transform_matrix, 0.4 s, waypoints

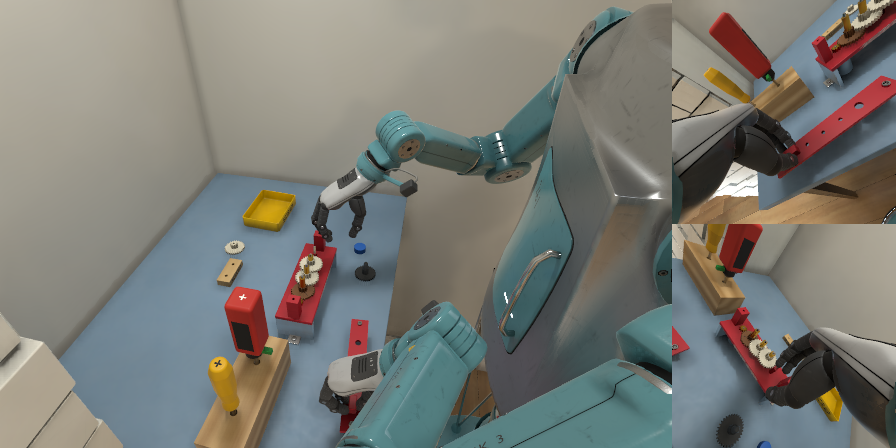R 419 -157 142, -1 0 -100, 92 39 -1, 32, tips 15 23 125, 23 71 126, 7 70 126. L 313 130 63, 0 0 -100, -98 -22 0, 7, tips 16 -37 124, 24 -58 125, 7 -60 124. Base. Camera 251 419 657, 23 -74 -63, -96 -29 0
right matrix: -0.388 0.922 -0.006 0.419 0.922 0.388 0.000 -0.157 0.002 -0.006 -1.000 0.142; gripper: 0.032; thumb: 0.015 0.023 0.125; index: 0.023 0.071 0.126; middle: 0.007 0.070 0.126
left matrix: 0.219 -0.976 -0.004 0.313 -0.976 -0.219 0.000 0.130 -0.001 0.004 -1.000 0.063; gripper: 0.007; thumb: 0.016 -0.037 0.124; index: 0.024 -0.058 0.125; middle: 0.007 -0.060 0.124
base: 0.000 0.000 0.000

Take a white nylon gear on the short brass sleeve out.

right matrix: -0.391 0.920 -0.001 0.468 0.920 0.391 0.000 -0.119 0.000 -0.001 -1.000 0.126
left matrix: 0.219 -0.976 -0.004 0.313 -0.976 -0.219 -0.001 0.130 0.000 0.004 -1.000 0.063; gripper: 0.000; thumb: 0.018 -0.051 0.120; index: 0.022 -0.049 0.122; middle: 0.006 -0.055 0.122
